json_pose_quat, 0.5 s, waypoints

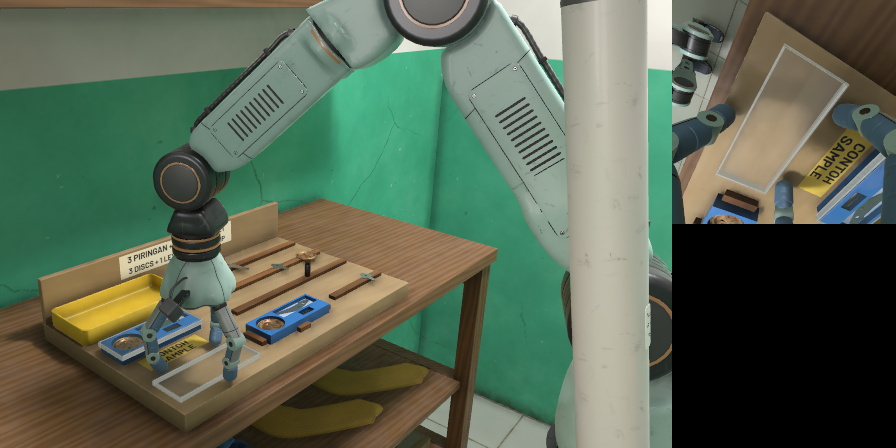R 420 188 48, 0 -1 -100, 100 0 0, 90, tips 0 -53 146, 46 27 147, -46 26 147. Base. Camera -169 662 515, 58 -74 -35, -78 -63 3
{"arm": {"position": [0.420, 0.188, 0.048], "rotation": [0.001, 0.706, 0.708, -0.003], "gripper": 0.090, "thumb": [0.000, -0.053, 0.146], "index": [0.046, 0.027, 0.147], "middle": [-0.046, 0.026, 0.147]}, "base": [0.000, 0.000, 0.000]}

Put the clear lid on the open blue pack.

{"arm": {"position": [0.420, 0.188, 0.043], "rotation": [0.001, 0.706, 0.708, -0.002], "gripper": 0.086, "thumb": [0.000, -0.043, 0.147]}}
